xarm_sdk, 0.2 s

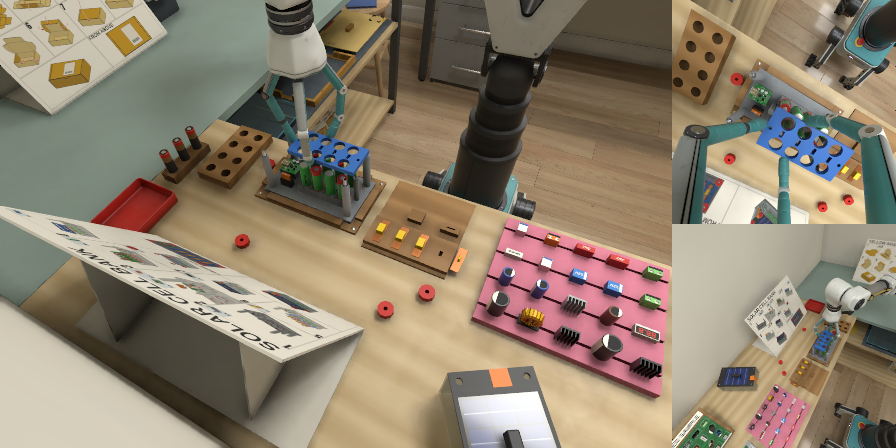R 502 -255 946, 1 0 -100, 2 100 0, 60, tips 0 -33 199, 34 19 199, -33 19 199. Base. Camera 939 54 1409, -52 -32 -79, -45 89 -7
arm.set_servo_cartesian([501.5, -255.3, 945.6, -180.0, 0.4, 179.0])
arm.set_gripper_position(294)
arm.move_thumb(0.0, -32.7, 199.0)
arm.move_index(34.1, 19.3, 198.9)
arm.move_middle(-33.1, 18.8, 199.2)
base.move(0.0, 0.0, 0.0)

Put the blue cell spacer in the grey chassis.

arm.set_servo_cartesian([495.3, -256.2, 933.3, -180.0, -0.2, 178.5])
arm.set_gripper_position(221)
arm.move_thumb(0.0, -28.7, 198.4)
arm.move_index(22.0, 16.1, 196.9)
arm.move_middle(-20.2, 15.3, 197.2)
base.move(-0.1, 0.0, 0.0)
